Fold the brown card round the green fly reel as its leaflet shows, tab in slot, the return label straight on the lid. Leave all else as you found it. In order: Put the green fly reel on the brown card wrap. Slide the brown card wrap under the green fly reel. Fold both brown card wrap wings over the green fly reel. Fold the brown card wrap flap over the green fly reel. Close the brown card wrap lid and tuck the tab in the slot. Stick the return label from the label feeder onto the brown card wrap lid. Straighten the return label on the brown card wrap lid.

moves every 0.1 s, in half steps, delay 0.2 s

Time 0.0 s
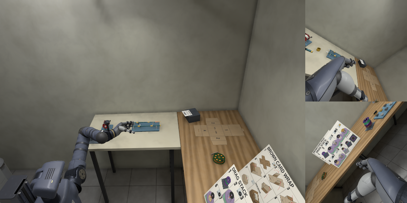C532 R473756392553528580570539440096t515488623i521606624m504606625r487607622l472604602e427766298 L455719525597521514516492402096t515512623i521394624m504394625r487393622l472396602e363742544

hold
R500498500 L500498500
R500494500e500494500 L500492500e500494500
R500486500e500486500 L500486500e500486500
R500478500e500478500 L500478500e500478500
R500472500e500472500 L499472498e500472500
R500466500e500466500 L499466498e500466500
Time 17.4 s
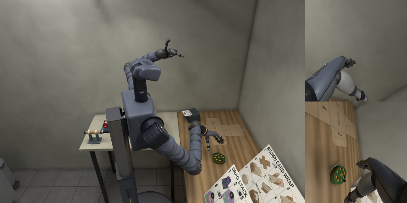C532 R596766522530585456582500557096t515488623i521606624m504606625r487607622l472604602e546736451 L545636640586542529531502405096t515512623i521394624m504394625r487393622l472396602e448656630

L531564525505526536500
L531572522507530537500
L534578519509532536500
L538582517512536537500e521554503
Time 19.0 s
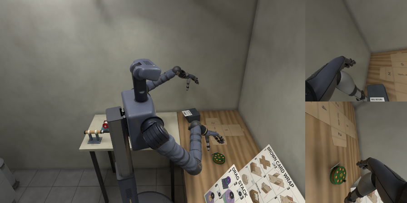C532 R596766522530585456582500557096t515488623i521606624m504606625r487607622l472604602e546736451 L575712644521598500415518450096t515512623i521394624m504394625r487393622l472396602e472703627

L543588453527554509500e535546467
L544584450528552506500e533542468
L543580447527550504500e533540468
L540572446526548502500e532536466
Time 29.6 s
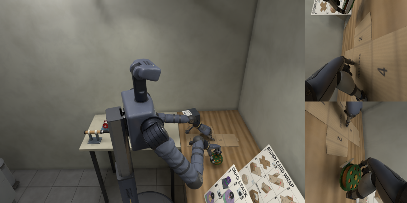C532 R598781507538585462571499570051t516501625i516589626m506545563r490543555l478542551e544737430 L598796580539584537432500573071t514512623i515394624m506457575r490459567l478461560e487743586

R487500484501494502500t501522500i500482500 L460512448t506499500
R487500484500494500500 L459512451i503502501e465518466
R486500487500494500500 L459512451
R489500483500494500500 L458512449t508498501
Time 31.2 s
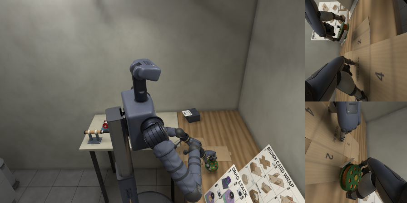C532 R586781493544585470557499582051t516501625i515589626m506545563r490543555l478542551e539733409 L570796541540584537432500573072t515513623i515394624m506457575r490460567l478461560e461751565

R487500484500494500500 L495482498
R487502488500494500500 L496466502499500503500
R483502520500492500500t499522500 L502452517494506505500t499500500i498500500
R479504551500490500500 L508450534489512510500t494502499i497499499
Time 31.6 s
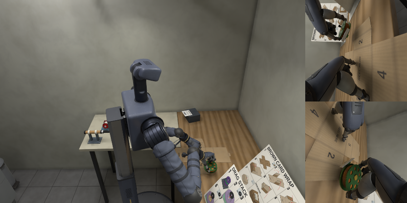C532 R584781490545585472553499585051t516501625i515589626m506545563r490543555l478542551e537731404 L569794540538585536432499573069t522510624i519395624m506457575r490459567l478461560e460751565

R480506571498490501500e513520552 L515468551485516514500t493502499i497499499
R481508573498490501500e514518554 L517490561480520519500
R480508571500488500500 L519500564480522522500t498501500
R478508567500488500500 L518500562480522522500e550466571
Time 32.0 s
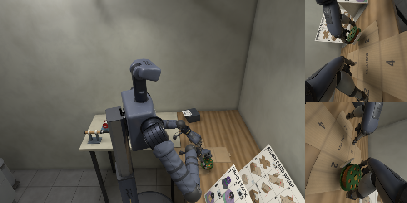C532 R580783501547585475547500588051t515501625i515589626m506545563r490543555l478542551e538734410 L571786547534590526439500579069t516511623i516398625m506457575r490459567l478461560e465748577

R477506565502488499500 L517500561479520520500
R478506567502488499500 L517502561479520520500
R479506569500488500500 L519502564480522519500
R479506569500488500500 L519502564480522519500
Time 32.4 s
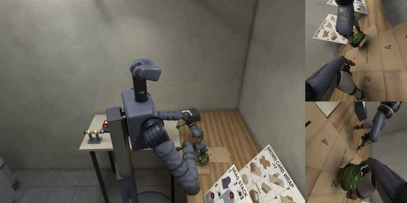C532 R576784516549585479539499592051t515501625i515589626m506545563r490543555l478542551e539738422 L574787560522597507452504588069t515512623i515399625m506457575r490459567l478461560e476741592

R478506567500488500500e505506554 L520502562479522520500
R480506562501490502500e506504551 L518502554480520519500
R488504538501494502500 L512500532488512513500
R496500513
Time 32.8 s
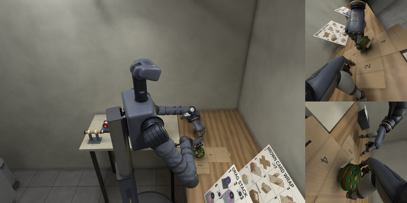C532 R571786531551585483531500595051t515501625i515589626m506545563r490543555l478542551e540740434 L578787573508599490466512593069t515512623i515399625m506457575r490459567l478461560e489735598

L497500499
hold
hold
hold
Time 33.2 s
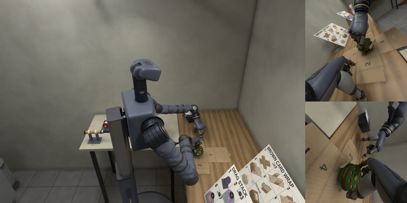C532 R570786534550585484530500595051t515501625i515589626m506545563r490543555l478542551e540741438 L578787575504599486469514594069t515512623i515399625m506457575r490459567l478461560e496733598

R508522494 Lt500495501i500503500
R513544486 Lt500487501i500511500
R511540486 Lt500486501
R502522495 Li500506497
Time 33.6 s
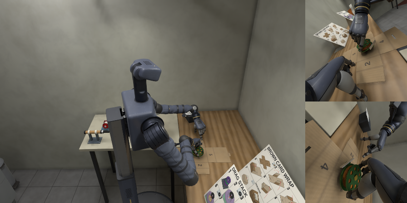C532 R571790533550585484530500595051t515501625i515589626m506545563r490543555l478542551e540741438 L579788575504599487469514594064t515509624i515403626m506457575r490459567l478461560e495733598

R499512498 Lt500494496i500509486
Rt504521500 Lt500492491i500511483
Lt501489483i501509486
R499502498502500499500 Lt501491486i501503494
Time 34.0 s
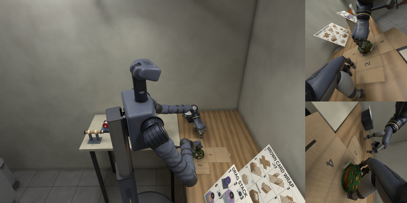C532 R572794532550585484530500595050t512501625i515589626m506545563r490543555l478542551e538742437 L578787575504599487469514594042t515494623i515418617m506457575r490459567l478461560e495733598

Li501503499
Lt500497497i500502500
Rt505520501 Li500503499m500500499r500500499
Rt504515501i501486500 Lt500498500i500501500
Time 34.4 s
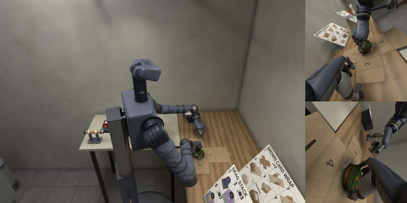C532 R572794532551585484530500595050t513502625i515589626m506545563r490543555l478542551e538742437 L578788575504599487469514594028t516484607i517424608m506457575r490459567l478461560e495733598

Rt501505501i500495501 Lt500496499i501504499l501500499
Rt499500500i500501500 Lt500499500i500499501
Rt500499500i500502500 Lm500500501
Rt500498500i500502500
Rt501496500i500503500
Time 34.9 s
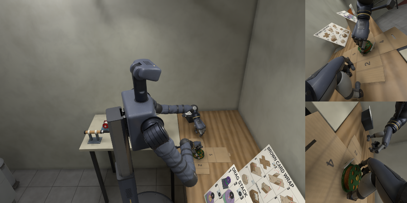C532 R572794532551585484530500595053t512500625i515591626m506545563r490543555l478542551e538742437 L578788575504599487469514594022t516480606i517428607m506457574r490460566l479461559e495733598

Rt502489498i500511499m500499505r500498504l500499504
R500500500i500514497m500498507l500499503
Ri500509498m500498507r500498507l501498505
Rt501498500i500502499m500500506r500499504l500499502
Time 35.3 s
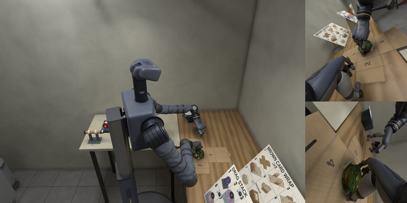C532 R572794532551585485530499595062t513494624i515598626m506545564r490543557l478541551e538742436 L578788575504599487469514594025t516481606i517425608m506457575r490460566l479461559e495733598

Ri500501500m500500504r500500504l500500502
Rm500500503r500500502l500500502
Rr500500502
Rr500500502l500500502
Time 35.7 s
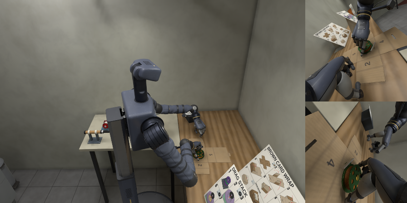C532 R572794532551585485530499595071t515487623i515604624m506543573r490541563l478540556e538742436 L578788575504599487469514594025t516481606i517425608m506457575r490460566l479461559e495733598

hold
Rl501500501
hold
Rl501500501
Rl500499501
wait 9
R499498498
hold
hold
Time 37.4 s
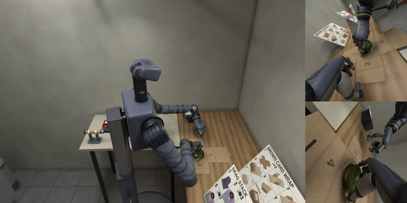C532 R572794532551585485530499595071t515488623i515605624m506543574r490541566l478539560e538742437 L578788575504599487469514594025t516481606i517425608m506457575r490460566l479461559e495733598

hold
R500458500t500508502i500487502 L500506500500498500500
R500420496t500512502i500484500e525484492 L502512499500494500500
R503436476505504506500t500511501i500486496 L501514497500492500500
R505480457509506513500t500509498i500488486 L501514497500492500500
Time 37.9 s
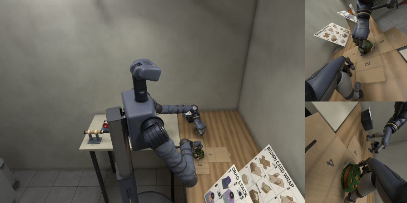C532 R572791532551585485530499595068t515490624i515601625m506543574r490541566l479539560e539741436 L579788575504599487468514594025t516481606i517425608m506457575r490460566l479461559e495733598

R506502445512506519500t500509493i501488484 L502514499500492500500
R507504443514506518500t500511487i501490489 L500514500502492499500
R506504445514508518500t501511484i501497495 L500514500502492499500
R504504446513508516500t501510489i500498499 L499512498500492500500
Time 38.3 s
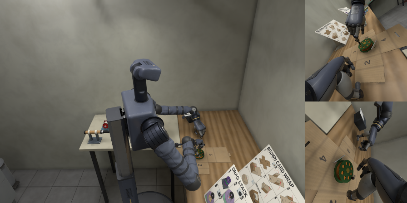C532 R572783524543589488533496594041t515505622i516579612m506543574r490541566l479539560e541739427 L579791575505599487463514592025t516481606i517425608m506457575r490460566l479461559e494734597

R506504445513508516500t500506497i501495498m500500499r500500499l500500499 L500508500
R506504445514506518500t500501498i500499500m500501500r500499500l501500500
R508504444514506518500t500503498i500498500
R508504444513508516500t501510496i501493498m500500498r500500498l500501498
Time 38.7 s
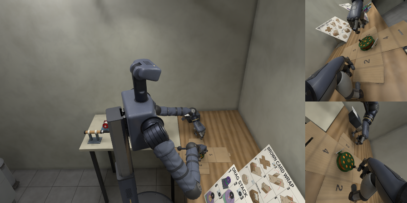C532 R573784513531595495539491592025t516518608i516574607m506543574r490541566l478539559e539735413 L579794575505599487458514590025t516481606i517425608m506457575r490460566l479461559e493735596

R506504445513508516500t500501500i500501501m500500501r500500501l500501500
R504504446514506518500i499504501m500500501r500500501l500500501e499460445
R506508445514506518500
R507516447511506517500
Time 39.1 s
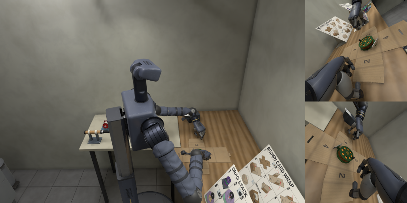C532 R574785501519598504545488588017t517524605i517569606m506544573r490540565l479540558e536729400 L579794575506599487458514590025t516481606i517425608m506457575r490460566l479461559e493735596

R503534462508506512500t500499500
R502548481505502506500
R499536494 L500500500
hold
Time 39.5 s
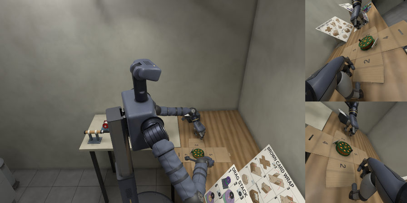C532 R575789491509599511550486585024t516520607i516574608m506544574r490540566l479539560e535723391 L579794575506599487458514590025t516481606i517425608m506457575r490460566l479461559e493735596

hold
hold
hold
R502518504500502500500 L504516495
R505534506 L507532492
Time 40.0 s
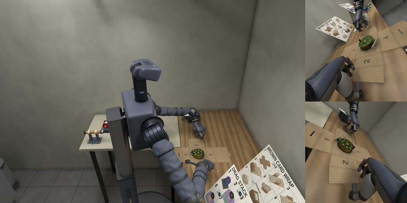C532 R574794491507599513550485585025t516520607i516574608m506544574r490540566l479539560e535724392 L579794575505599487458514590025t516481606i517425608m506457575r490460566l479461559e493735596

R504532507 L506532490
R503520505 L504520494
hold
L497504499
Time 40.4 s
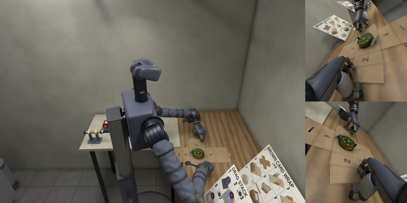C532 R575799492507599513551485585025t516519606i516574608m506544574r490540566l479539560e534726394 L580799573505599487458514590025t516481606i517425608m506457575r490460566l479461559e495736594

hold
R500504500
Rt501499501
R500504504 L499504494
R499502512 L499502489
R500502513t501499501 L499502485
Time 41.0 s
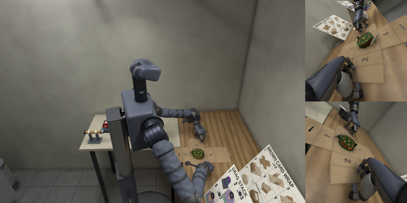C532 R575799492507599512551485585024t516520606i516574608m506544574r490540566l479539560e534727395 L580799573506599488458514590024t516481606i517425608m506457575r490460566l479461559e495736593

R501502515 L498502487t501500501
R500498513 L500500491
R500492509t503501500 L499494498
R501486506 L499486498
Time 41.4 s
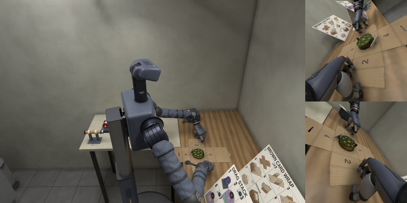C532 R575799493507599512551486585026t515518607i516574608m506544574r490540566l479539560e535727396 L580799571506599488458513590025t516481606i517425608m506457575r490460566l479461559e495737593

R500480504 L500480496
R498476505t501501499 L498476492
R500474509 L499474489t500500499
R501470515t499501500 L500472487
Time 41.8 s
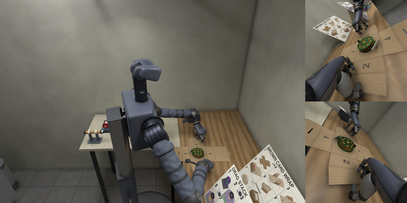C532 R575797495507599512551486585026t517518607i516574608m506544574r490540566l479539560e535727396 L580796570505599487458514590025t517481607i517425608m506457575r490460566l479461559e494737594

R501468520 L500470482
R501468520 L499470480
R500472518t499500500 L497472481
R499482512 L498482487
